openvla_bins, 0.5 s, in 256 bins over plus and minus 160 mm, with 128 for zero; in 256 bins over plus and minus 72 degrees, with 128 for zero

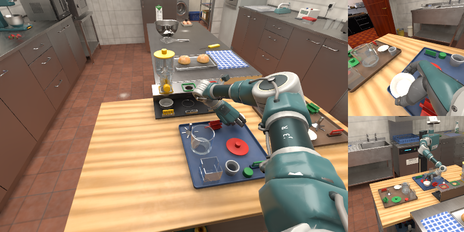R 293 10 766, 55 31 77, 50 62 -61, 67, tips 15 -1 125, 24 83 126, 6 79 126, -10 40 62, -21 39 56. Base. Head -30 41. Camera 578, 0 -75 -66

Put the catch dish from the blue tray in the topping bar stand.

100 83 120 133 103 102 139 128 128 128 128 128 128 128 128 128 128 129 125 128 129 126 128 128 128 128 128
